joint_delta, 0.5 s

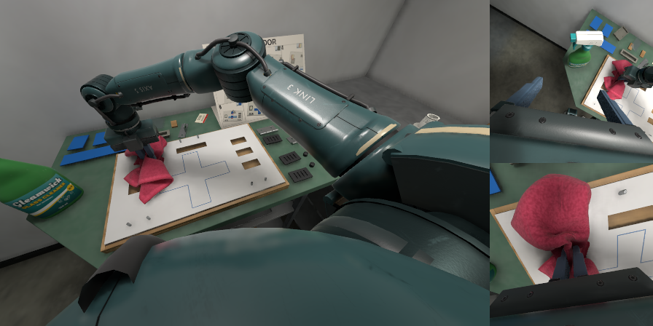R joints 99 -3 -112 56 -70 78 -115, 538 36 41, 0 -1 -100, -17 -99 1, 9. L joints 140 68 -99 120 -80 99 -122, 396 302 310, 46 7 -88, 14 -99 -1, 105. Torso joints 306. Base. Head -31 49. Camera 95 -40 418, 56 -34 -76, -52 -86 0

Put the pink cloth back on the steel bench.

R482450506428502511485496 L499500500499500499499500 B500500500
